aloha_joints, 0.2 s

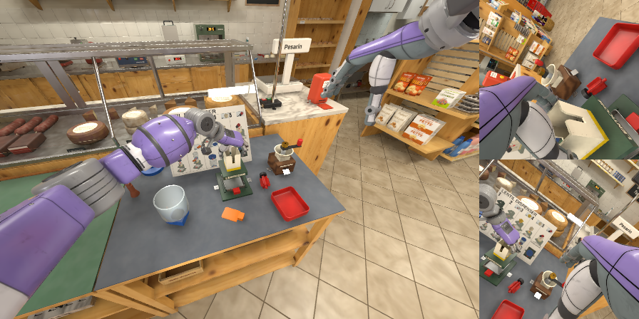R joints 98 59 -40 116 -100 95 -149, 457 -221 464, 8 4 -100, 94 32 9, 96, tips 15 -12 123, 21 106 124, 4 106 125, -13 107 122. L joints 84 22 -66 69 70 -54 -41, 633 29 188, 34 10 -94, -28 96 0, 67, tips 15 -5 125, 24 -87 126, 7 -88 126, -10 -41 59. Torso joints 495. Base. Head 0 41. Camera 134 0 595, 75 0 -66, 0 -100 0
[1.466, 0.385, -1.147, 1.212, 1.227, -0.950, -0.708, 0.70, 0.015, -0.005, 0.125, 0.024, -0.087, 0.126, 0.007, -0.088, 0.126, -0.010, -0.041, 0.059, 1.705, 1.034, -0.696, 2.027, -1.746, 1.650, -2.596, 1.00, 0.015, -0.012, 0.123, 0.021, 0.106, 0.124, 0.004, 0.106, 0.125, -0.013, 0.107, 0.122, 0.495, 0.000, 0.000, 0.000, -0.002, 0.721]

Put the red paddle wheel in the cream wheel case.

[1.468, 0.385, -1.146, 1.213, 1.227, -0.952, -0.707, 0.71, 0.015, -0.005, 0.125, 0.024, -0.087, 0.126, 0.007, -0.089, 0.126, -0.010, -0.040, 0.065, 1.705, 1.034, -0.696, 2.027, -1.746, 1.650, -2.596, 1.00, 0.015, -0.012, 0.123, 0.021, 0.106, 0.124, 0.004, 0.106, 0.125, -0.013, 0.107, 0.122, 0.495, 0.000, 0.000, 0.000, -0.002, 0.720]
